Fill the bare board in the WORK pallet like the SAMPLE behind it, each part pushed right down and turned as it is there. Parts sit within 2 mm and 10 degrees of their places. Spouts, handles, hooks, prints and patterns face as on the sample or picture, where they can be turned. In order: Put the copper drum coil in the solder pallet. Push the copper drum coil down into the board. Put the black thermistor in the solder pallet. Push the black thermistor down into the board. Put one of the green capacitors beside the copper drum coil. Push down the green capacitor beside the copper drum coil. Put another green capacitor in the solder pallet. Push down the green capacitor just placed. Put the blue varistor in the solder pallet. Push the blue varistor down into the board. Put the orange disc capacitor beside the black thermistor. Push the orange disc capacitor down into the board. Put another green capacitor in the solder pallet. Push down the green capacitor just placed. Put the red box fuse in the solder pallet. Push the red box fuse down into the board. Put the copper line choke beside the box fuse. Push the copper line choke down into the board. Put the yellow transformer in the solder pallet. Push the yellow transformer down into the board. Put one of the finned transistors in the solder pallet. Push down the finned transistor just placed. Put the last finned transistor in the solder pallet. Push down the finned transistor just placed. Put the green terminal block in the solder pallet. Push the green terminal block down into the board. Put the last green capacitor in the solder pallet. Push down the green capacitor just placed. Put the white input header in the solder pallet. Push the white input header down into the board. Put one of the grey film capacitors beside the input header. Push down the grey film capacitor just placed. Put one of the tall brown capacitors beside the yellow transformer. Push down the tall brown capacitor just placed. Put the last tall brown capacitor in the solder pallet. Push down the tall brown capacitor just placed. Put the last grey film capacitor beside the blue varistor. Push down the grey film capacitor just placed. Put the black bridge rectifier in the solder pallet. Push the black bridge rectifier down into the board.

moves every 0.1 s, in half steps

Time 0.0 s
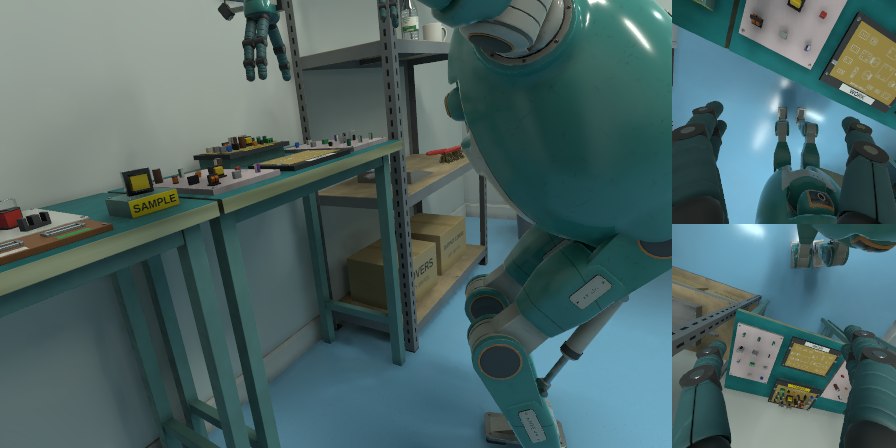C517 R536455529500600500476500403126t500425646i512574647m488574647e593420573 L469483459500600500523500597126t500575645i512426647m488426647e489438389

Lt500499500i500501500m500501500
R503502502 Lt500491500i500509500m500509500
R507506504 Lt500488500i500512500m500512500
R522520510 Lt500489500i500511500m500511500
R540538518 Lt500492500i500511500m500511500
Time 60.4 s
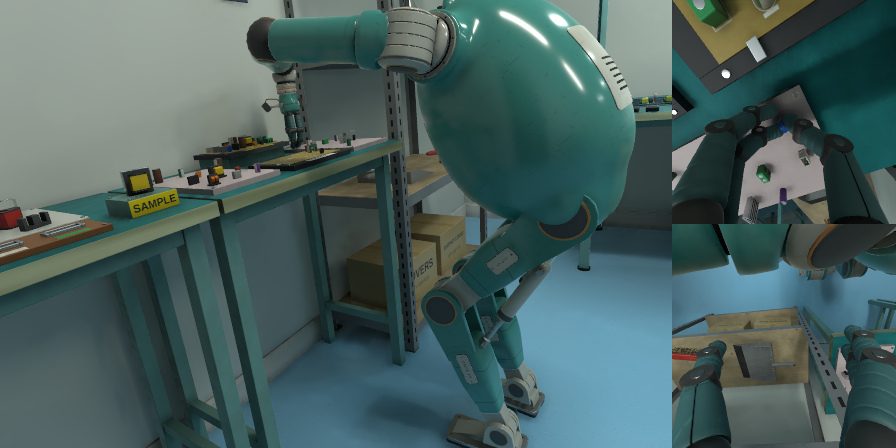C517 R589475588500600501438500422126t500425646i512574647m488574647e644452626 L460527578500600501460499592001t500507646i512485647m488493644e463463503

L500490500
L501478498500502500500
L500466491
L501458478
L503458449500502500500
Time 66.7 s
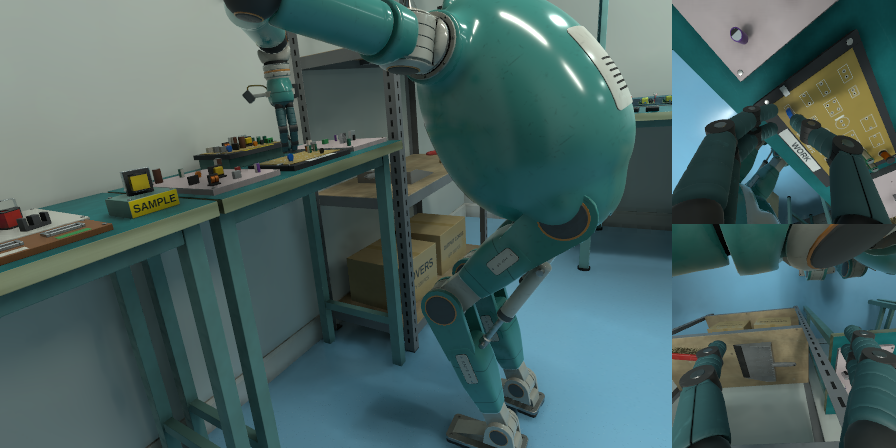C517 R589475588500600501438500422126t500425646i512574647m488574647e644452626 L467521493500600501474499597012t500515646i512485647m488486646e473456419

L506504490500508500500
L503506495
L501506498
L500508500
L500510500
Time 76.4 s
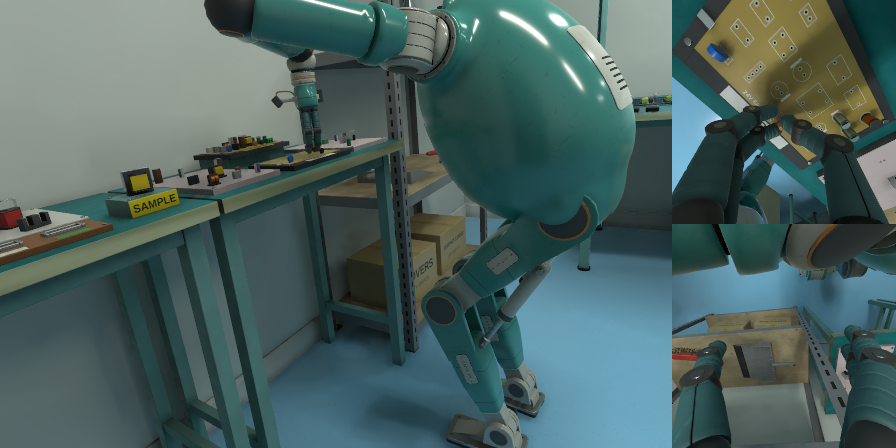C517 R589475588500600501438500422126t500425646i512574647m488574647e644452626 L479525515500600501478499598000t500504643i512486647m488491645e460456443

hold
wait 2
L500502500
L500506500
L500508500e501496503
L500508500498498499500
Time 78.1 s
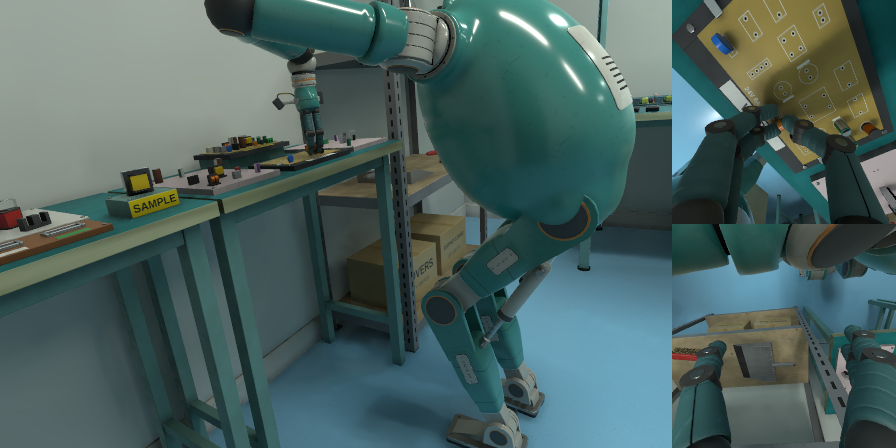C517 R589475588500600501438500422126t500425646i512574647m488574647e644452626 L479526515500600501468499595002t500506643i512485647m488490645e460456444

Li500499500
Li500502500
L500498500
L502494501
L500484500
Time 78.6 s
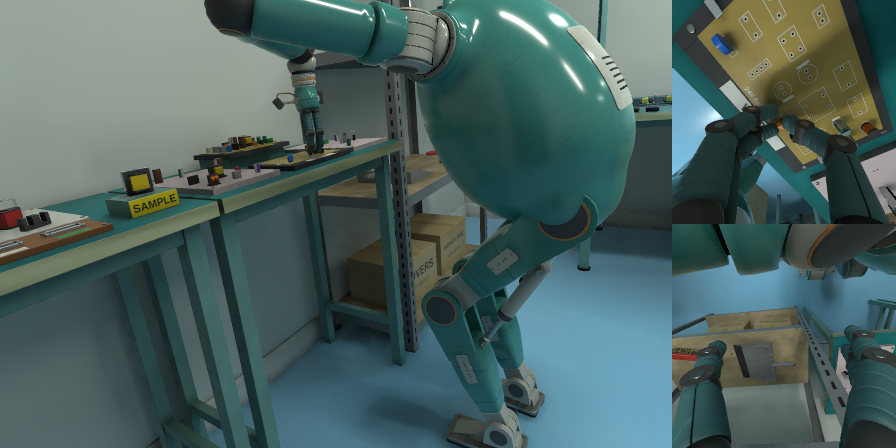C517 R589475588500600501438500422126t500425646i512574647m488574647e644452626 L479526515500600501468499595003t500507643i512486647m488487645e460456444

L501476498500502500500
L505476491500506500500t500504500
L509484484500512500500t500506501m500500501
L510492483500514500500t500507502m500499501
L508500486500510500500
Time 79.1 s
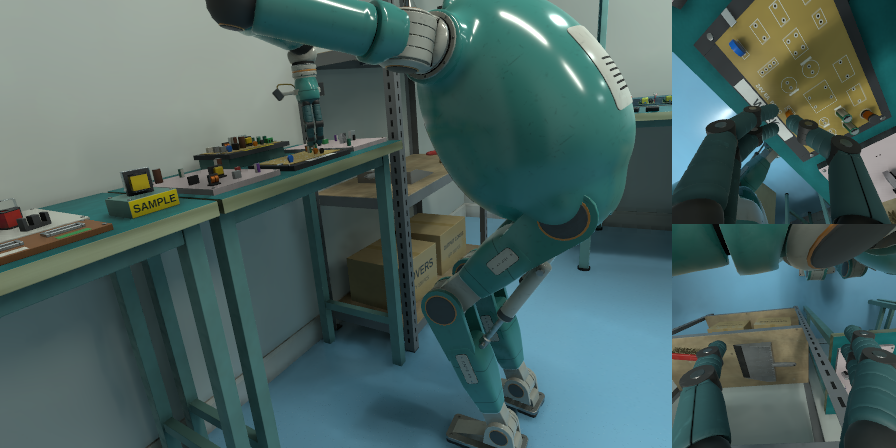C517 R589475588500600501438500422126t500425646i512574647m488574647e644452626 L481521513500600501475499597008t500512644i512486646m488487646e461454440

L504506493500506500500t500503501
L502508497m500499500
L500508500
L500508500
L500510500
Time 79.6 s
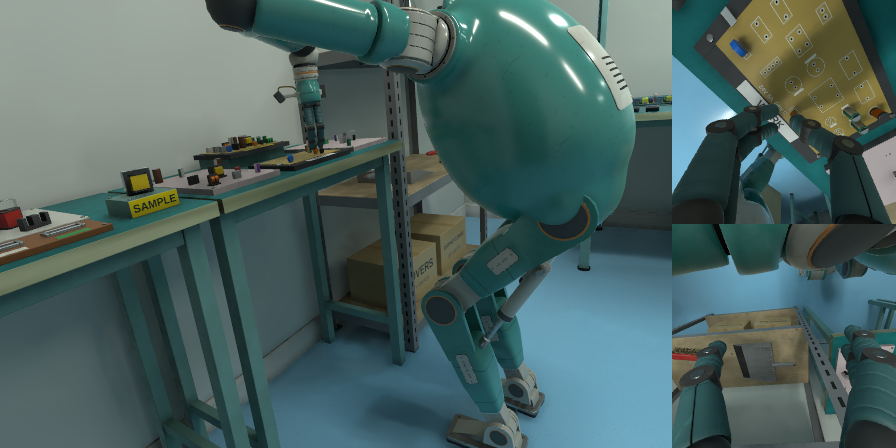C517 R589475588500600501438500422126t500425646i512574647m488574647e644452626 L481523512500600501478499598012t500515645i512486646m488486646e462455440

L500510500
L501510503
L501510503
L499508502t500501500
hold
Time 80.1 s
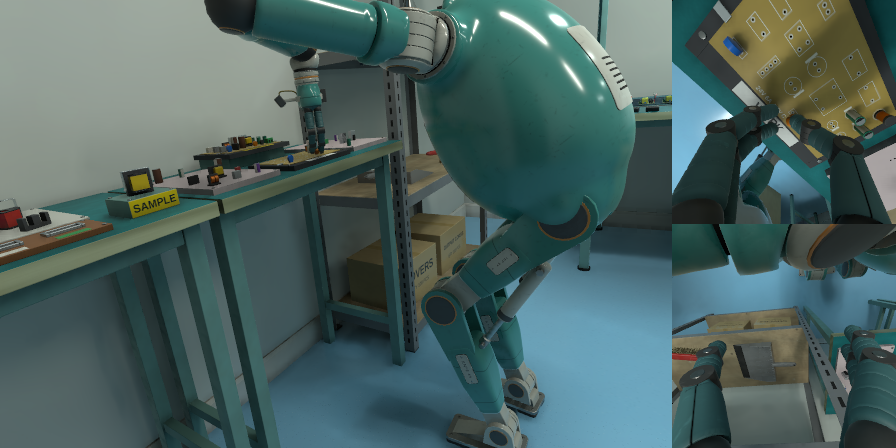C517 R589475588500600501438500422126t500425646i512574647m488574647e644452626 L481525512500600501478499598012t500515645i512486646m488486646e461456441

hold
hold
L500496500t500500501
L500490500
L500486500
L500482500
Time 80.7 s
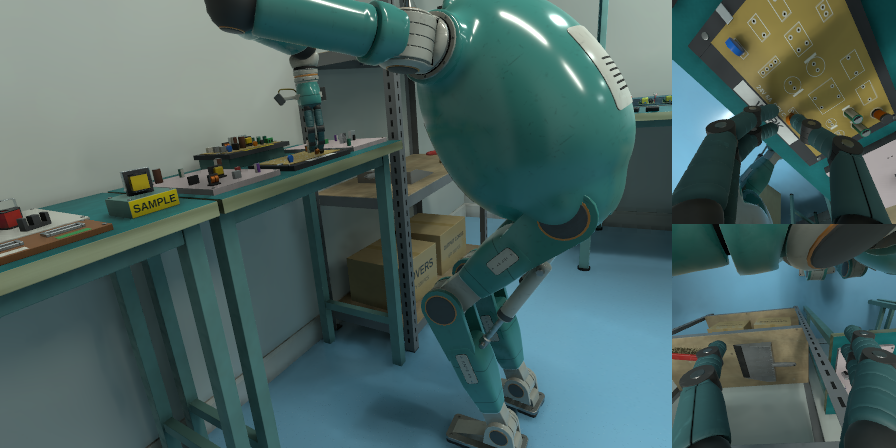C517 R589475588500600501438500422126t500425646i512574647m488574647e644452626 L481524512500600501478499598013t500516646i512486646m488486646e461455440

L500480500t500500499
L500482500
L500486500
L500490500
L500494500
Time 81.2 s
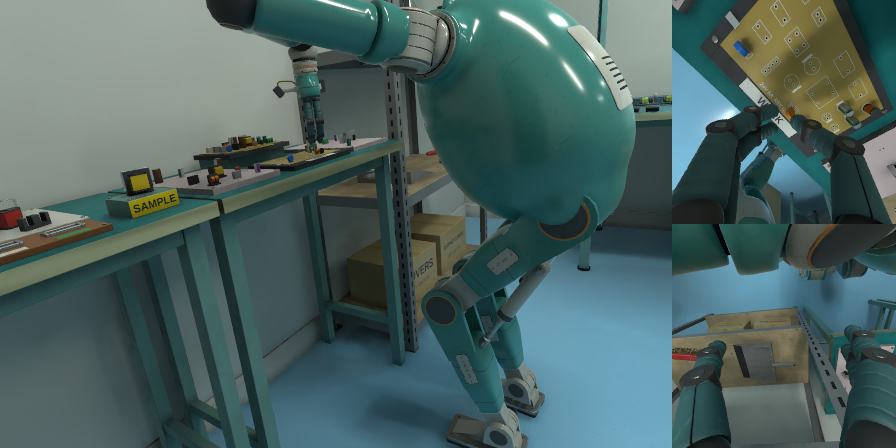C517 R589475588500600501438500422126t500425646i512574647m488574647e644452626 L481519512500600501478499598012t500516645i512486646m488486646e462454440

hold
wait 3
Lt500503501i500497501m500497501
Lt500517506i500482505m500483505
Lt500538506i500466505m500464505
Lt500548501i500451500m500449500
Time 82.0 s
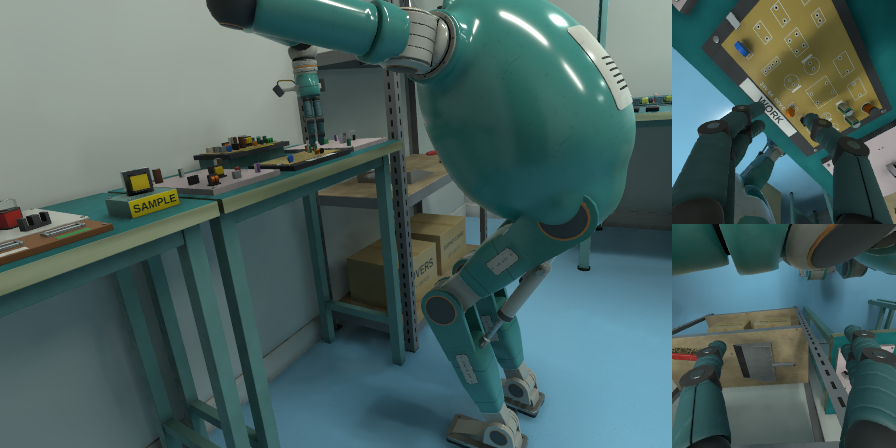C517 R589475588500600501438500422126t500425646i512574647m488574647e644452626 L481519512500600501478499598060t500540652i512463652m488463652e462454440

Lt500541495i500460496m500459496
Lt500525494i500471494m500472494
Lt500514495i500485496
Lt500507498
hold
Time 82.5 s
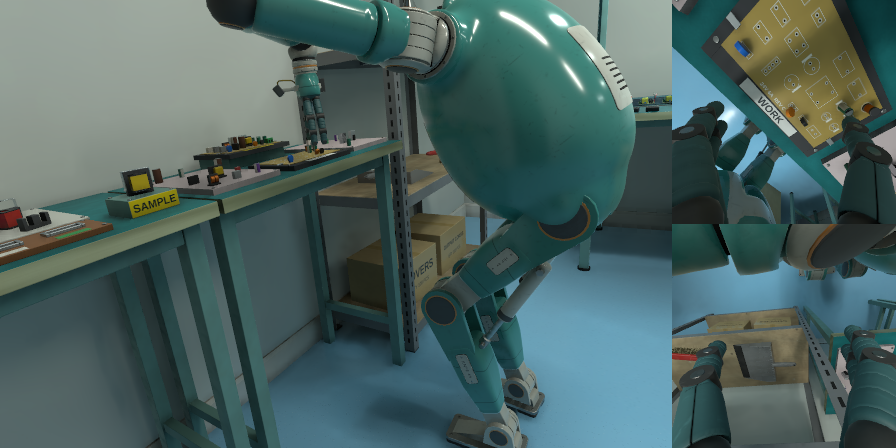C517 R589475588500600501438500422126t500425646i512574647m488574647e644452626 L481519512500600501478499598126t500576645i512427647m488427646e462454440

Lt500501500m500499500
L500500500500502500500t500490500i500509500m500509500
L500500500500506500500t500487500i500512500m500513500
L499500502500518500500t500488500i500512500m500512500
L501500503500534500500t500491500i500511500m500511500e501494503
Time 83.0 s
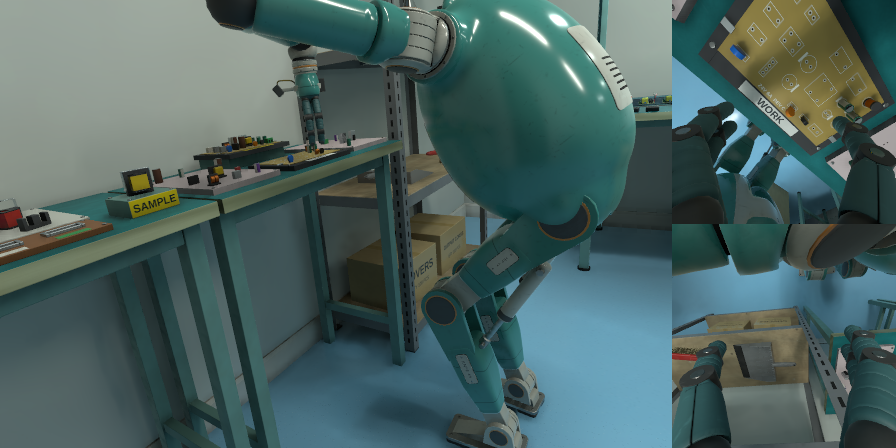C517 R589475588500600501438500422126t500425646i512574647m488574647e644452626 L481519512500600501488499599107t500563646i512439647m488439647e462454440

L501500503500548500500t500493500i500511500m500512500
L500498504500560500500t500494500i500511500m500512500
L500500504500564500500t500494500i500511500m500512500
L502500505500566500500t500493500i500512496m500512494
L502500505500566500500t500492500i500512492m500512490
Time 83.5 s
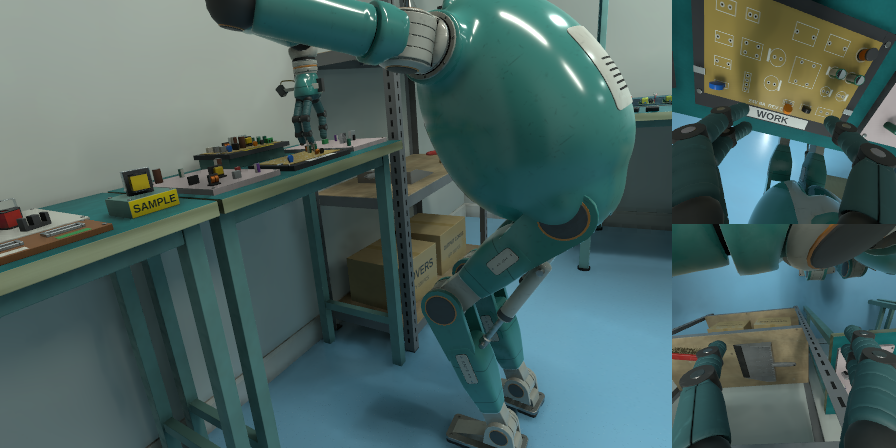C517 R589475588500600501438500422126t500425646i512574647m488574647e644452626 L481519514500600501543499590078t500553646i512457645m488459644e461454441

L500500504500566500500t500492500i500513486m500513485e499498506
L500500504500564500500t500491497i500511488m500511489
L502500505500562500500t500491493i500510492m500510494
L501502503500552500500t500491490i500510497m500510498
L501502503502536501500t500488486i500509498m500506499
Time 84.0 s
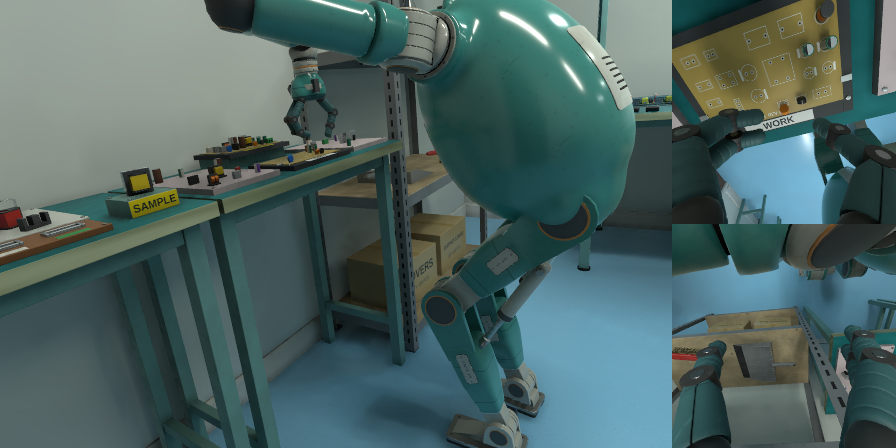C517 R589475588500600501438500422126t500425646i512574647m488574647e644452626 L481519515500600500583499555047t500538638i512474631m488475631e461455443

L499504502500520500500t500489489i500506499m500506499
L500508500500508500500t500491494i500504500
L500510500t500494498
L500510500t500495500i500502500
L500506500t500493500m500501500
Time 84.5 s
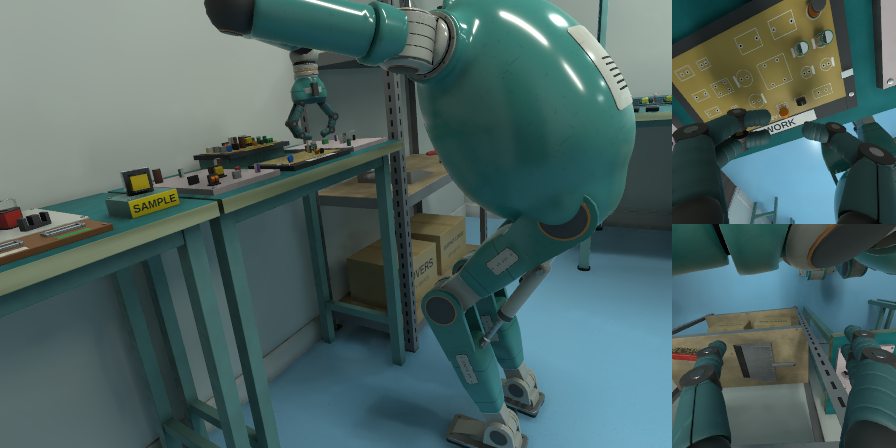C517 R589475588500600501438500422126t500425646i512574647m488574647e644452626 L481521515500600501587499550029t500526629i512479631m488479630e460456443

Li500502499
Lt500497500i500500499
L500500500t500499499i500502499m500502499
Lt500497498i500503499m500504499
Lt500500501i500499500m500500501
Lt500500501m500499501
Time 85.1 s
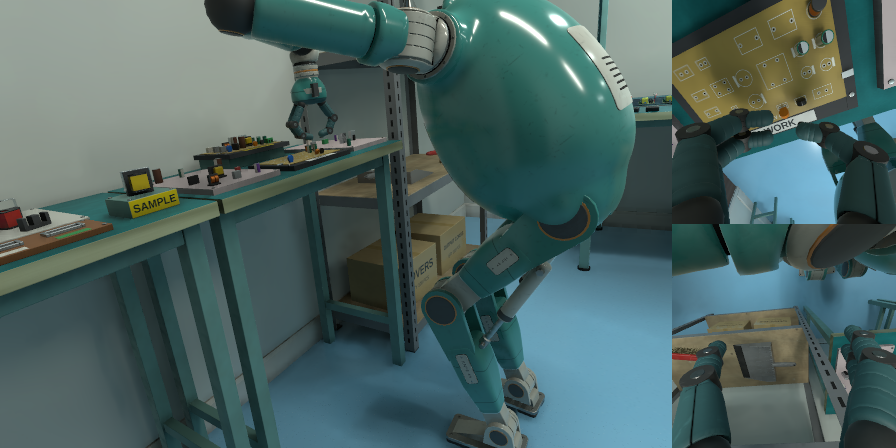C517 R589475588500600501438500422126t500425646i512574647m488574647e644452626 L481521515500600501587500550022t500521629i512481630m488482630e460456443

Li500498501m500498501
hold
L500504500
L500510500
L501518498
L501524498
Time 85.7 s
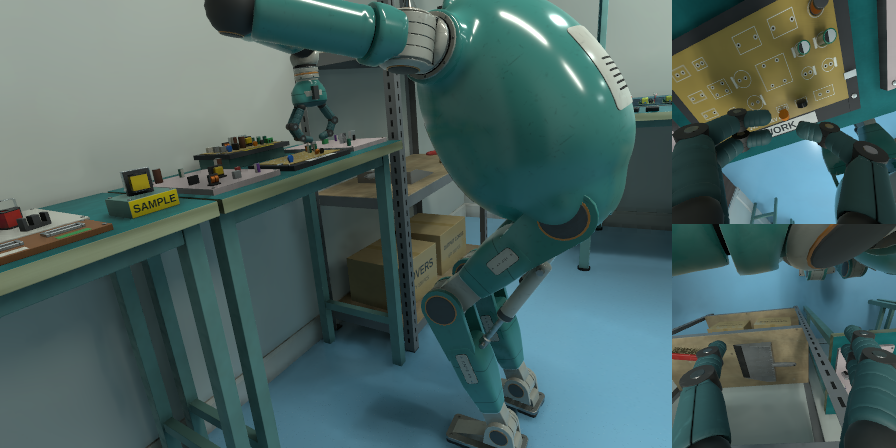C517 R589475588500600501438500422126t500425646i512574647m488574647e644452626 L481523515500600501587500550024t500521629i512480631m488480631e460457443

L500528500
L500530500
L500526500
L500518500e500498504
L500512500e500500504
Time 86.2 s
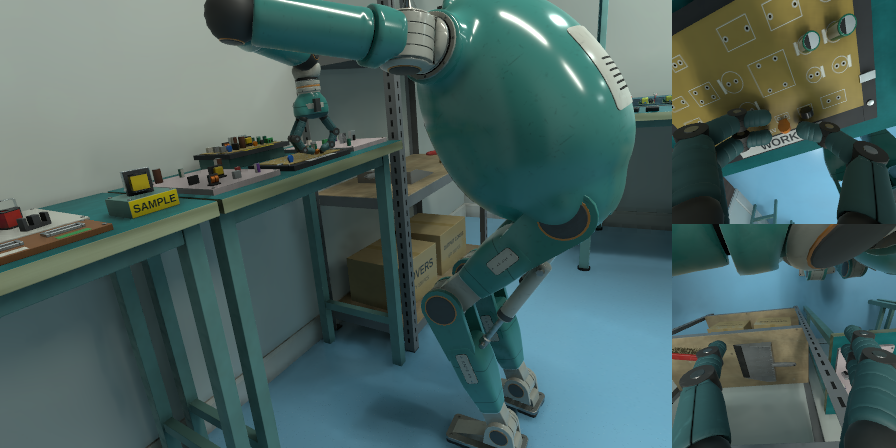C517 R589475588500600501438500422126t500425646i512574647m488574647e644452626 L482530515500600501587500550024t500521629i512480631m488480631e459459444

L500506500e500500500
L500504500
hold
hold
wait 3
Lt500494500i500505500m500505500
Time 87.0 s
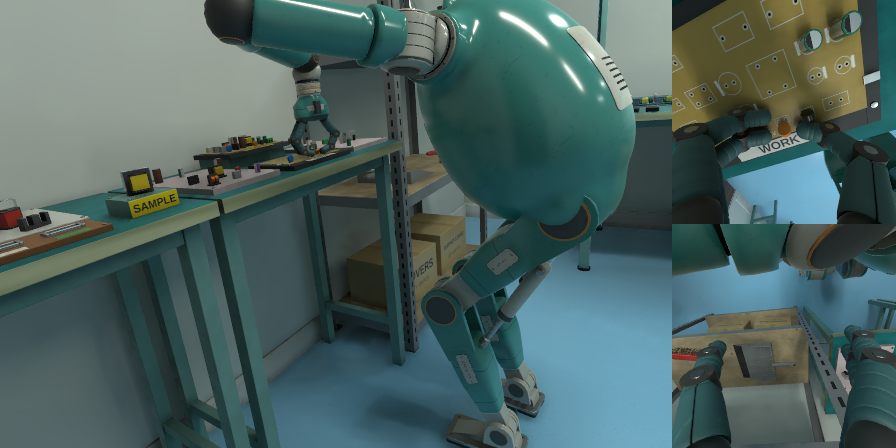C517 R589475588500600501438500422126t500425646i512574647m488574647e644452626 L481531515500600501587500550023t500521629i512480631m488480631e459459444

hold
Li500505500m500505500
Lt500497500i500505500m500505500
Lt500498500i500505500m500505500
Lt500503500i500505500m500505500
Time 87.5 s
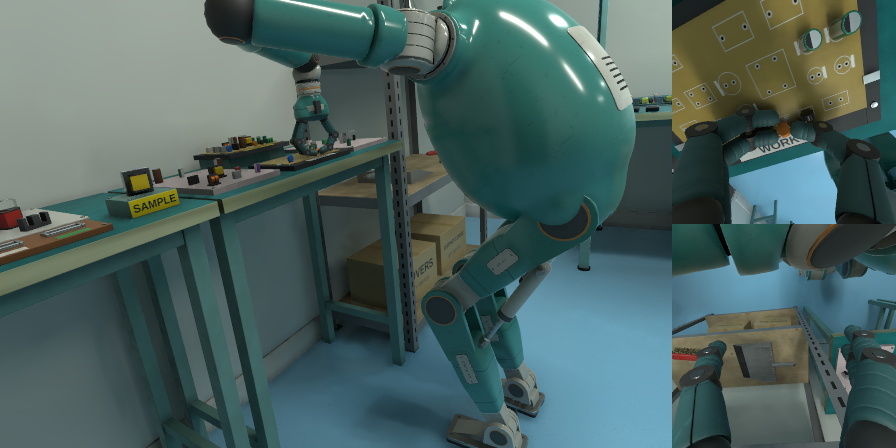C517 R589475588500600501438500422126t500425646i512574647m488574647e644452626 L482531515500600501587500550010t500515630i512488631m488488631e459459444

Li500505500m500505500
Li500505500m500505500
Lt500501500i500505500m500505500
Lt500498500i500501500m500501500
Lt500496499i500501499m500501499
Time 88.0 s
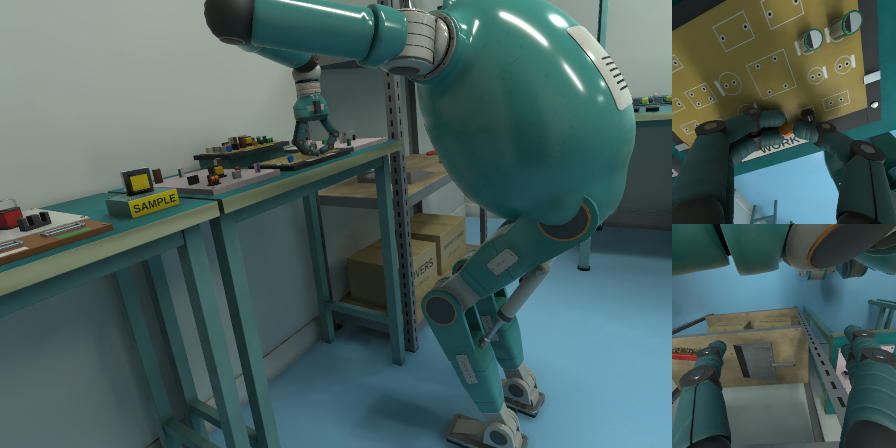C517 R589475588500600501438500422126t500425646i512574647m488574647e644452626 L481531515500600501587500550007t500517630i512493631m488493631e459459444

Lt500495498m500501498
Lt500496499i500501499m500502499
hold
hold
hold
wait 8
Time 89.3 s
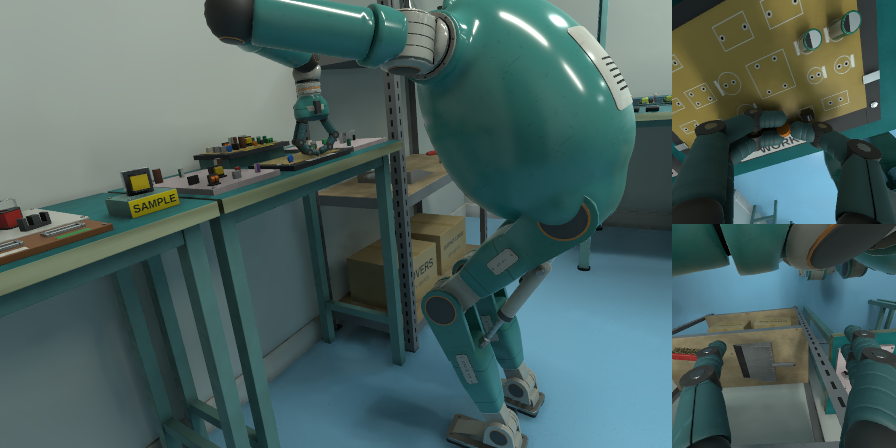C517 R589475588500600501438500422126t500425646i512574647m488574647e644452626 L482531515500600501587500550004t500514629i512494630m488493631e459459444

L500498500i500501500
L500494500
L500490500t500497499m500503499
L500488500i500501500
L500484500
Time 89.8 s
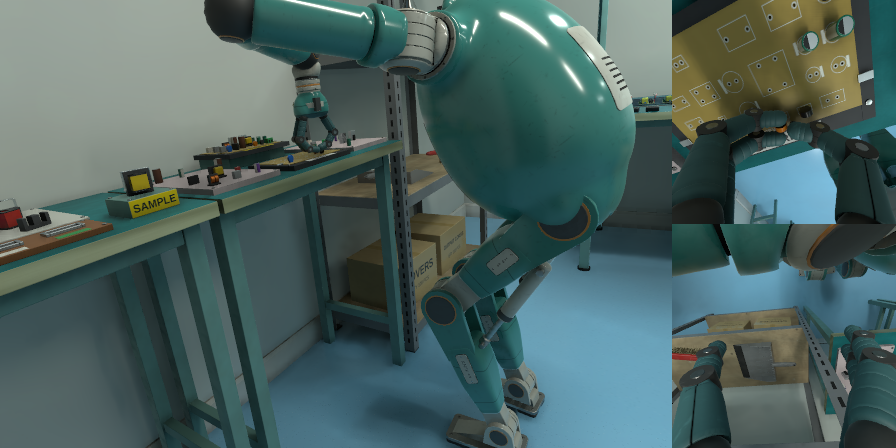C517 R589475588500600501438500422126t500425646i512574647m488574647e644452626 L482530515500600501587500550000t500512628i512494630m488495630e459458444

L500482500498500499500i500502500m500502500
L500484500t500499500
L500488500i500502500m500502500
L500494500t500498499i500502499m500502499
Lt500498499i500502499
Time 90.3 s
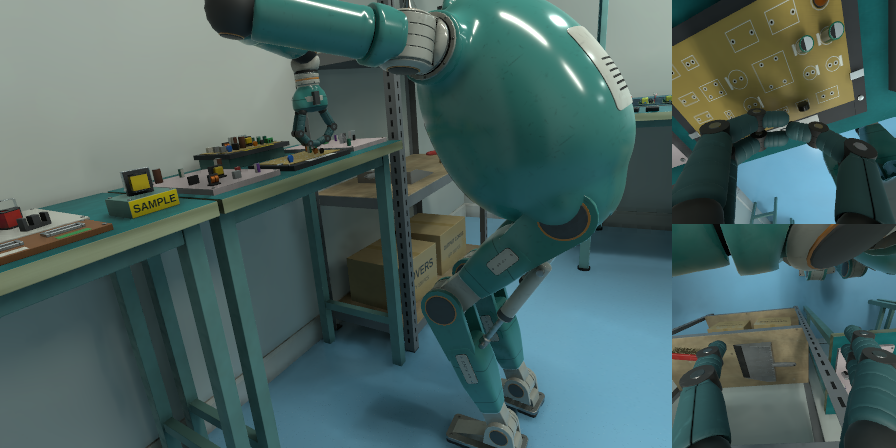C517 R589475588500600501438500422126t500425646i512574647m488574647e644452626 L482526515501600500587499550000t500510628i512497630m488498630e460457444

Lt500498499i500502499
Lt500498500
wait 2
L500498500t500501500i500498500m500498500
L500494500t500506501i500491501m500491501
L500486500t500511502i500487501m500488501
L500480500t500511502i500484501m500484501
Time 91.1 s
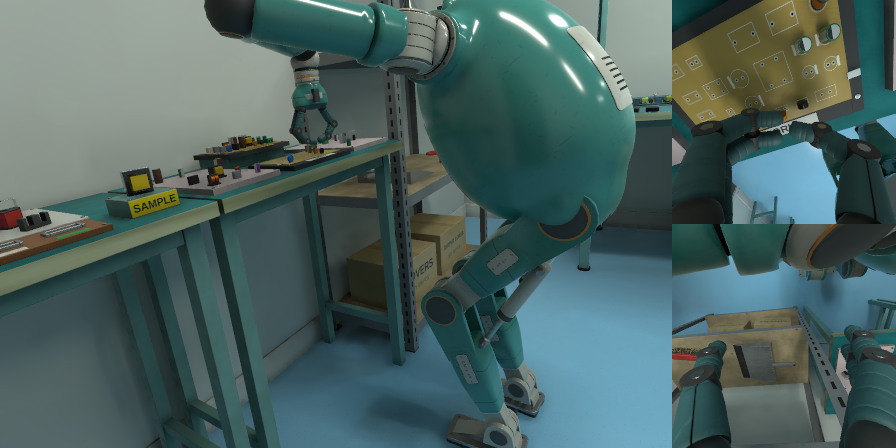C517 R589475588500600501438500422126t500425646i512574647m488574647e644452626 L482524515501600500587500550009t500516629i512489630m488489630e460457444

L500476500
L500476500t500504500m500493500
L500476500
L500476500
L500480500
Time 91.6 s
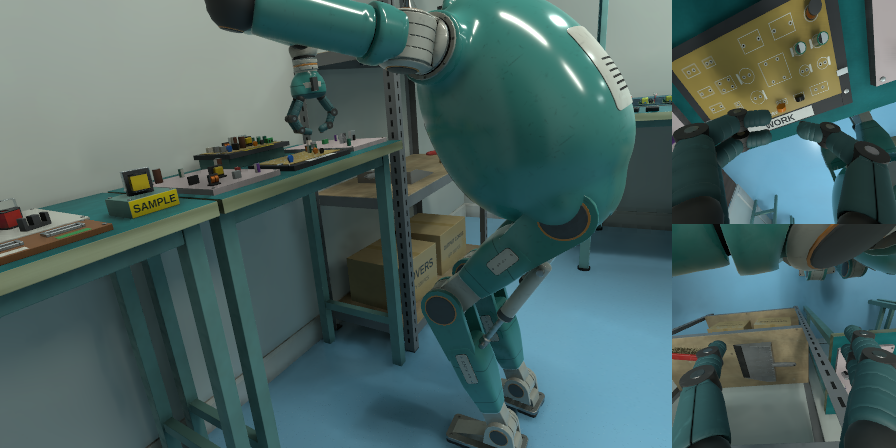C517 R589475588500600501438500422126t500425646i512574647m488574647e644452626 L482517515501600500587499550024t500522630i512480630m488480631e461455443

L500486500
L499492502
hold
L500500500
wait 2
Li500500501m500499501
Lt500507507i500493507m500492507
Lt500522515i500476516m500475516
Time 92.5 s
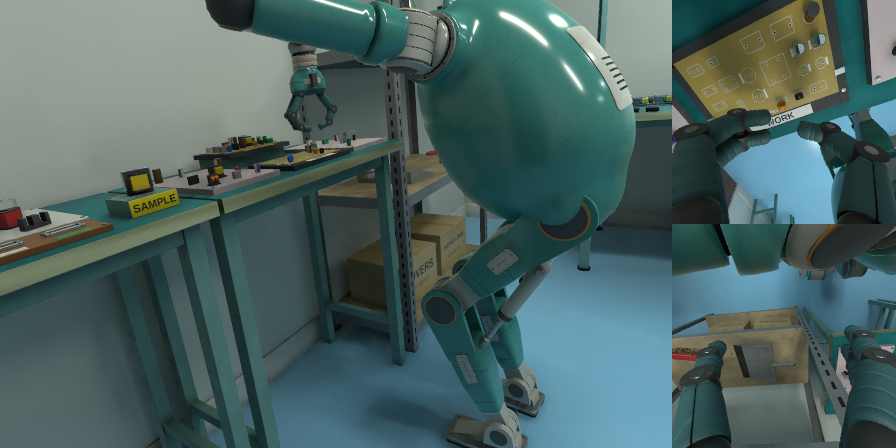C517 R589475588500600501438500422126t500425646i512574647m488574647e644452626 L482516515501600500587499550027t500523631i512478633m488478633e461454443

Lt500542517i500463516m500462516
Lt500543509i500459509m500459509
Lt500530501i500472502
Lt500516497i500484498m500484498
Li500491498m500491498
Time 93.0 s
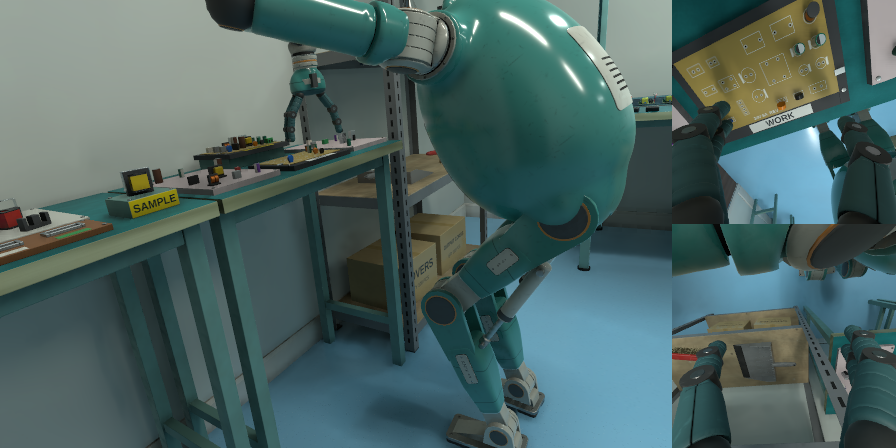C517 R589475588500600501438500422126t500425646i512574647m488574647e644452626 L482516515501600500587499550124t500572646i512432648m488431648e461454443

Lm500495499
Lt500501500
Lt500495501i500504500m500505500
L500500500500496500500t500487500i500512500m500512500
L500500500502490501500i500512500m500511500
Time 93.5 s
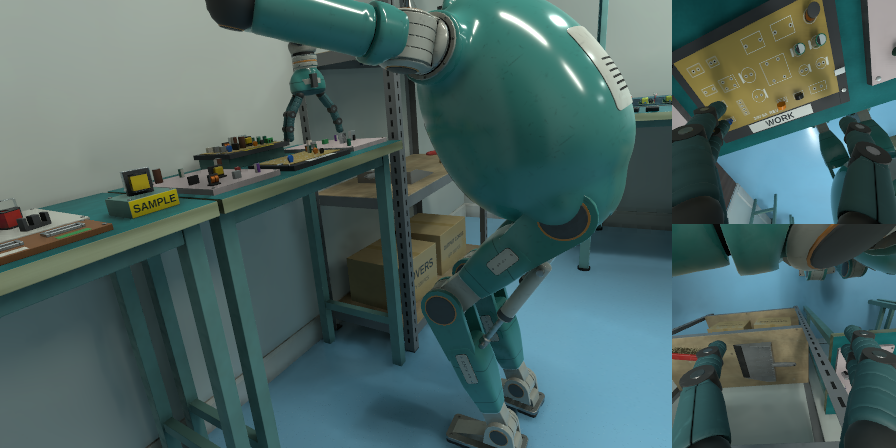C517 R589475588500600501438500422126t500425646i512574647m488574647e644452626 L482516515501600500586499551120t500570646i512432647m488432647e461454443

L498500499502474501500t500490499i500511499m500511499
L497500498503458504500t500493500i500511500m500511500
L497500498504446505500t500494500i500512500m500511500
L497500496505438503500t500495500i500512500m500512500e507492488
L497500496506436501500t500494500i500512500m500512500
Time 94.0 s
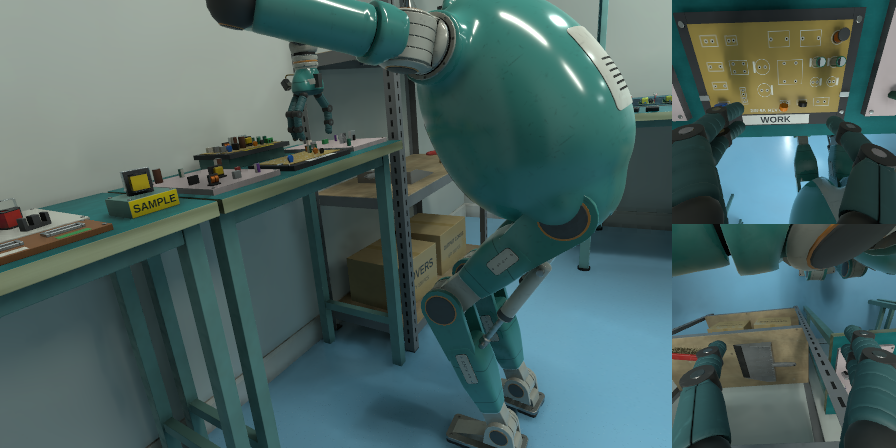C517 R589475588500600501438500422126t500425646i512574647m488574647e644452626 L481516514498600503559499581089t500556646i512450647m488449647e462453441

L497500498508434502500t500493500i500512500m500512500
L497500498508434502500t500492500i500512500m500512500
L497500496508434502500t500491500i500512500m500512500
L497500496508436502500t500491500i500512500m500512500
L497500498507444499500t500491500i500512500m500512500
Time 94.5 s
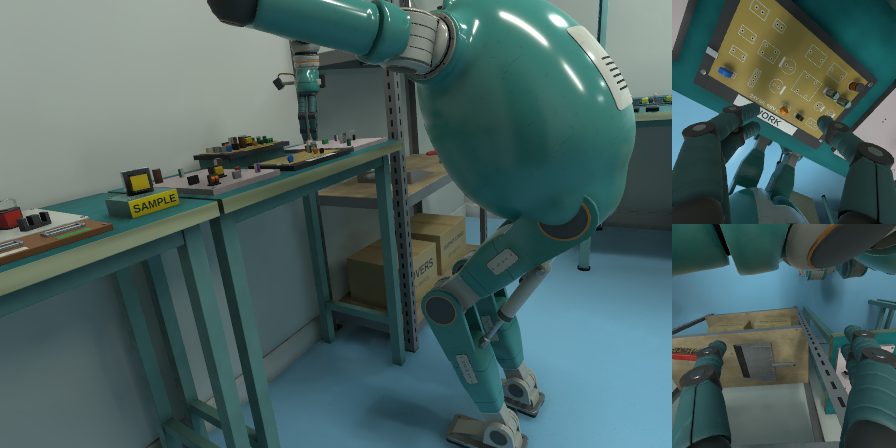C517 R589475588500600501438500422126t500425646i512574647m488574647e644452626 L480516514493599507508493599064t500546646i512466647m488465647e463453438

L498500499505460498500t500490500i500512500m500512500
L498502499504476500500t500488500i500512500m500513500
L500504500502488501500t500488500i500510500m500511500
L500506500500496500500t500488500i500505500m500506500
L500510500t500487500i500504500m500504500
